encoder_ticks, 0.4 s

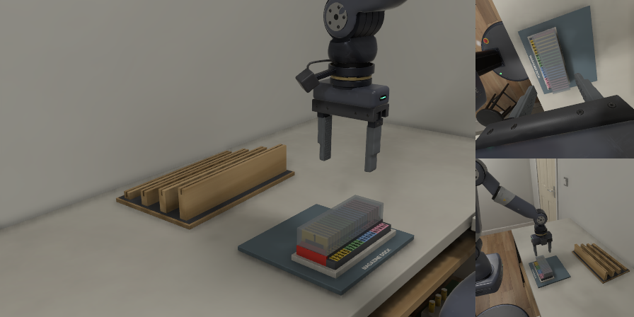R joints 0 24 103 0 52 -99, 432 1 167, 0 1 -100, 99 14 0, 74. Torso joints 540. Base. Camera -107 641 458, 75 -58 -33, -62 -78 -3
2050,2325,3223,2053,2643,925,74,540,0,0,2048

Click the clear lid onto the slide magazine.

2051,2295,3205,2053,2693,924,74,540,0,0,2048
